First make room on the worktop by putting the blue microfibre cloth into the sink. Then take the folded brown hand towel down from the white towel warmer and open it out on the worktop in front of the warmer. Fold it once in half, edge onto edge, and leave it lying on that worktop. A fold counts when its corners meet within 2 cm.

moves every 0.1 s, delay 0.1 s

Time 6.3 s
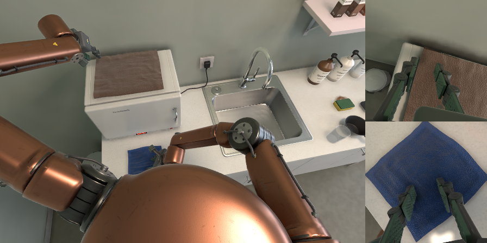C560 R460753330452586517532499595042e551632311 L400656423497584553598491519036e375571307

R501501499499500499490
R501501498499500499490
R500501498500500500490
R500501498500500500490
R500501499500500500490
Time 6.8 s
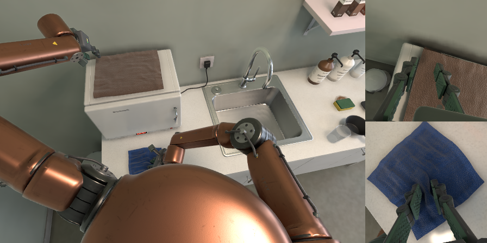C560 R461753330453587516532500595016e552633311 L400655423497584553598491519036e375571307

R500500499500500500492
R501500499500500500494
hold
hold
R500500499
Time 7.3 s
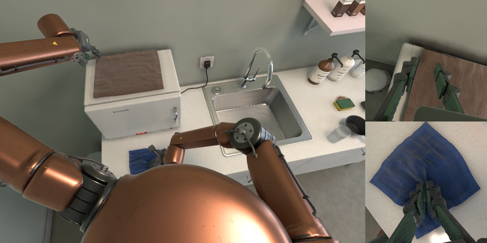C560 R461753330453587516532500595005e552633311 L400655423497584553598491519036e375571307

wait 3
R502494500e505498501
R503486500e511493502
R506473501e517484505
R509460502e518470508
R514448503500501500500
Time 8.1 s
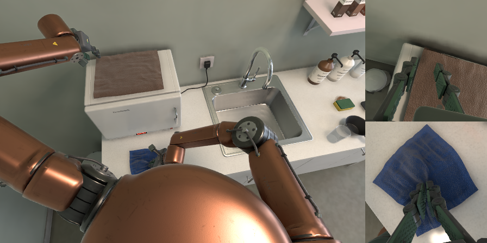C560 R461750330453587516532500595005e554631311 L400656423497584553598491519036e375571307

R518440504499502500500
R527441508499504499500
R537446511499506498500
R548455516500509497500
R557463519500511496500e537454497
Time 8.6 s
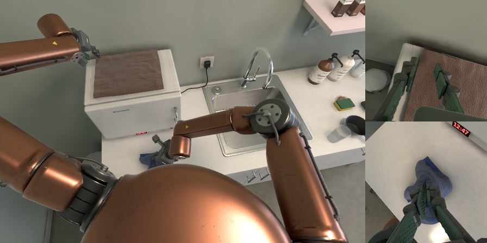C560 R471728333455587518536499593005e566609314 L400655423497584553598491519036e375571307

R563468522500513496500e539457494
R566472523500514496500e539462492
R567475524500514496500e539466490
R568479526500515495500e537471489
R569484528499516495500e536476488
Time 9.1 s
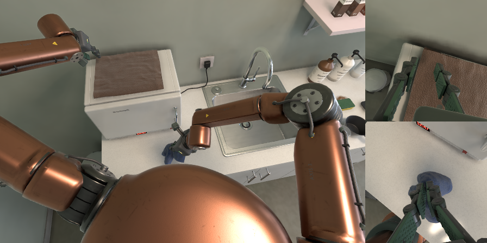C560 R495716342463589526552497586005e581594312 L400656423497584553598491519036e375571307

R569489529499517495500
R569493530500518495500
R569497531500518494500
R570498532500518494500
R570499532500518494500
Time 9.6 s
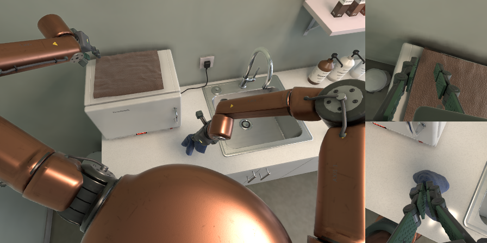C560 R520713353475591532569493572005e593589307 L400656423497584553598491519036e375571307

R570500532500519494500e521497491
R570500532500519494500e520498491
R570500532500519494500e517499492
R570500533500519494500
R568502532500518494500
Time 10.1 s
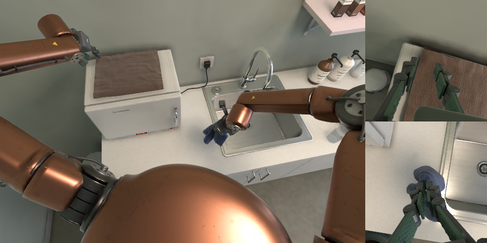C560 R547713366490593536584488553005e601589304 L400656423497584553598491519036e375571307

R566505530500517494500
R558515526501515495500
R549527522501512496500
R536543517501508497500
R526556512
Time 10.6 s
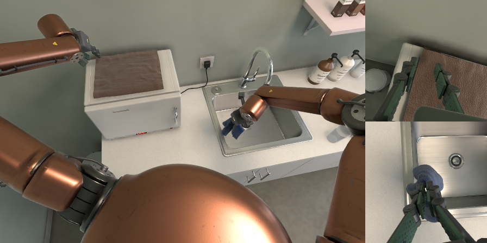C560 R568716376503593537591483537005e605594303 L400655423497584553598491519036e375571307

R518566509
R513571507
R511574506501501500500
R510575506
R510575506
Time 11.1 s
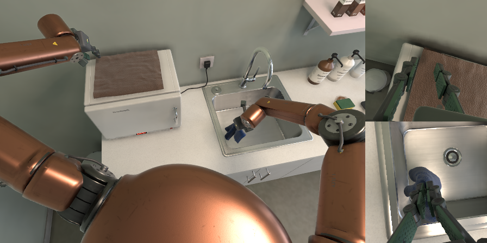C560 R576740380506593536593481533005e604616304 L400656423497584553598491519036e375571307

R510574506
R509570505
R507562505
R506549504
R504535503
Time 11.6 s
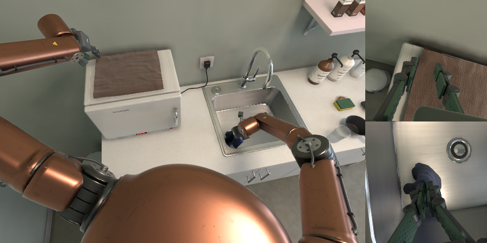C560 R580769383506593536593482532005e596649299 L400655423497584553598492519036e375571307

R502521501
hold
R500504500
hold
hold
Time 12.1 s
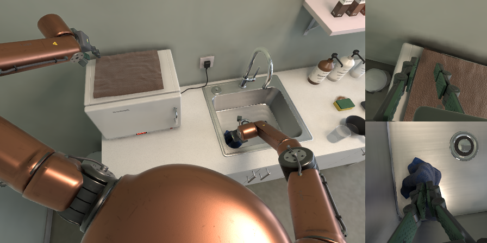C560 R581776383506593537593481532005e593656297 L400655423497584553598491519036e375571307

hold
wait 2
R500500500500500500535 L500505500
L500511500500501500500
R500499500 L500519501500502500500
R500497499 L500525501500503500500
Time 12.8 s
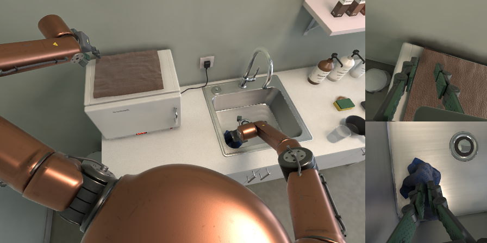C560 R581776383506593537593481532012e593656297 L400657423497585553598491519036e374572307

R501490499 L500526501
R501482498 L500524501500502500500
R501468498 L500518500
R501456496e522446514 L500511500
R502444495e523436516
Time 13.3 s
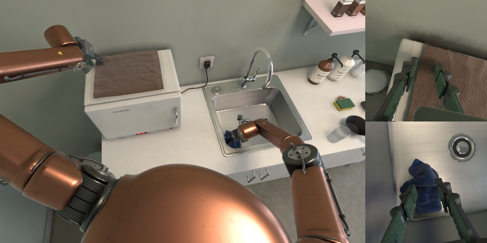C560 R581772383506593537593481532040e596650298 L400666423498585553598492517036e373577309

R502438494e522431513 L501502499
R501439494e520435508
R501444494e516443505 L501500499
R500456495
R501468496
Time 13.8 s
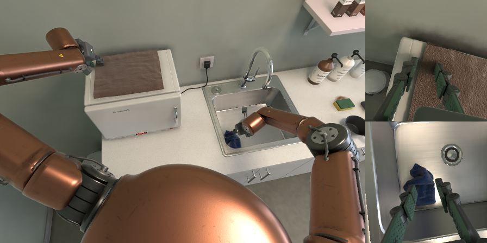C560 R581751382506592538593481532040e604626303 L400667423498585553598491516036e373577310

R500481498
hold
hold
hold
hold
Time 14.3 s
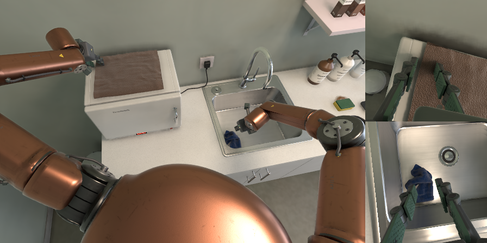C560 R581743381506593537593481532040e606618303 L400667423498585553598491516036e373577310

L500500500500500500464
R501500499
L500499499
L500499499
hold
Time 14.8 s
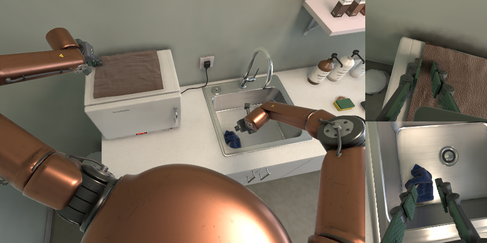C560 R582743381506593537593481532040e606618303 L400667423498585553598491516014e373577310

hold
hold
hold
hold
hold
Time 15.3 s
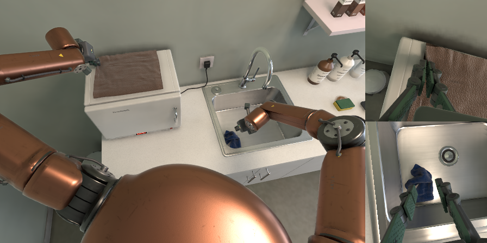C560 R582743381506593537593481532040e606618303 L400667423499585553598491516003e373577310

hold
hold
R498494499500499501500 L500496498
R496487497501497502500 L502490497
R492474494502494504500 L506479493500502501500
R489462491503491506500 L512469489500505501500
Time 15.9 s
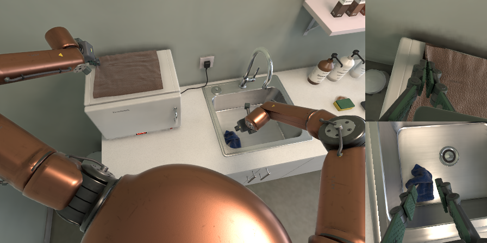C560 R581741380505593537593482533040e607617303 L400666423499585553598491516003e373576309

R485449488504489508500 L519461483500509501500
R483440485504487509500 L525458479500514501500
R480434483505486511500 L530460476499518502500
R479431482505485511500 L532463475499522502500
R478430483505485512500 L534466474499524502500
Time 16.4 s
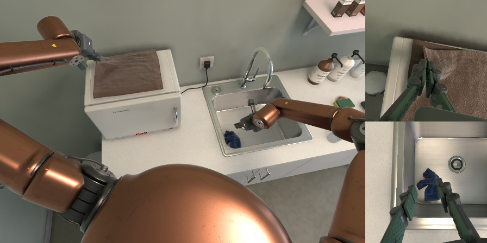C560 R576723376491591541589488545040e618604296 L407653417504584553600493504003e377565303

R478430483505484511500 L535468473499525502500
R479430483505484511500 L536468472499525502500
R479430482505484511500 L536468472499526502500
R479430482505484512500e532499460 L536467473499526502500
R479430482505484512500 L536468473498526502500
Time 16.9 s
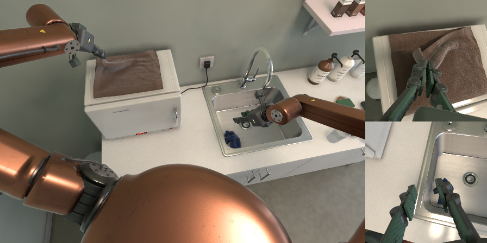C560 R568697370470585543579496561040e633597281 L420640408517585549596496473003e378558294

R479430483505484512500 L535468473498526503500
R479431482505484512500 L536469473499526503500
R477431484505484512500 L536472473499526502500
R475433487506484512500 L537474473499526502500
R469434491506484512500 L538477473499525502500
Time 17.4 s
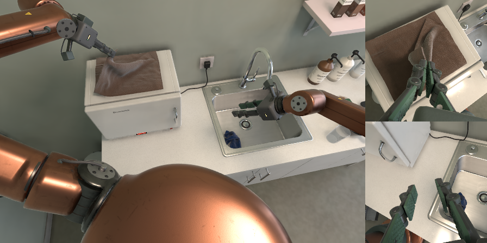C560 R559669362448576540563503577040e643598267 L435628396531587539580499440002e375560290

R465437496506484512500 L538480473499525502500
R460438501505483513500e494510512 L538482472499525502500
R457441505505483513500e489510520 L538483472499526502500
R455441507505483513500 L538483472499526502500
R454441508506483513500 L539483472499526502500
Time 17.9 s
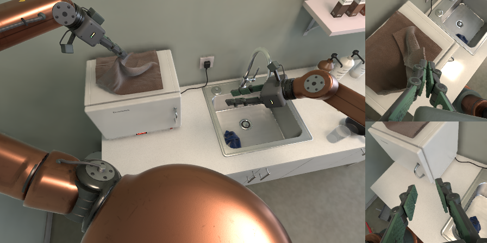C560 R547647361431565533547505588040e643601268 L448621387538588528559500419002e373564293

R453441507506484512500 L538483472499526503500
R453442507506484512500 L538483472499525502500
R454442507506484512500 L538483472498525502500
R455442507506484513500 L536484473498524502500
R458446507506485512500 L532486477499521502500
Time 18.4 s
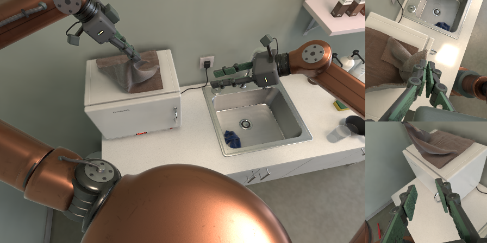C560 R529625364417551520526504597040e634603280 L462614376542590514530501404002e373573305

R462452506505487511500e470502530 L526489481499518502500
R470463504504490508500e476500523 L519492487500513501500
R479473502503493506500e481499517 L512494491
R488483500e490499509 L506497494500504500500
R494491500501498502500e494499505 Le502505505
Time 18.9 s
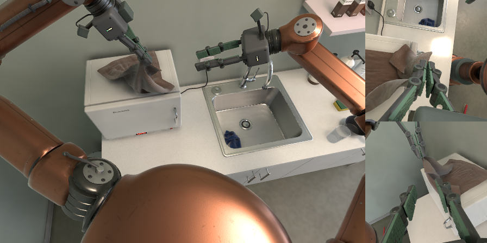C560 R515607366408539507508500600040e623604292 L472610369542591503507500400002e376584321

L502499498
hold
L501499500500501500500
hold
hold
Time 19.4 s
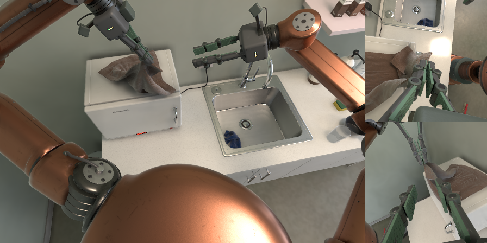C560 R513605367408538506507500600040e622604292 L473610369542591503506500400002e376585322

hold
hold
hold
hold
hold
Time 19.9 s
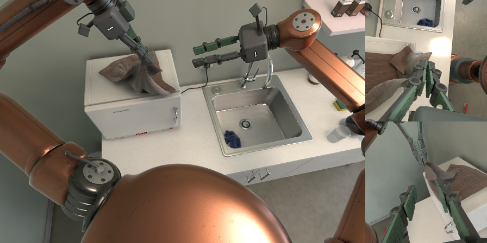C560 R513605367408538506507500600040e622604292 L473610369542591502506500400002e376585322

hold
hold
R498502500502500500500
R494504500504500500500
R488508501508500500500
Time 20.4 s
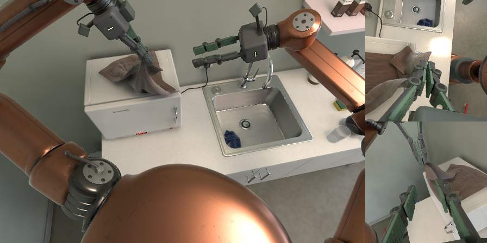C560 R513605367408538507507500600040e622604292 L473610369542591502506500400002e377585322

R481512501512500499500
R475517502517500499500
R470519502520500499500
R468521503522500499500
R467521503522500498500
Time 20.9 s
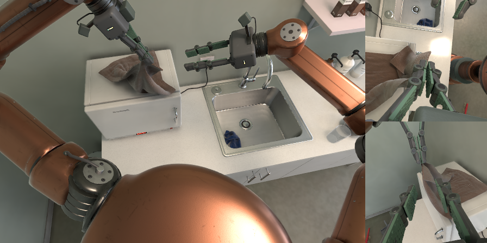C560 R506610368408537513507484598040e621608294 L473610369542591502506500400002e376585322

R467521503521500498500
R467519504519500499500
R469517504515500499500
R471515505510500500500
R475511505506500500500
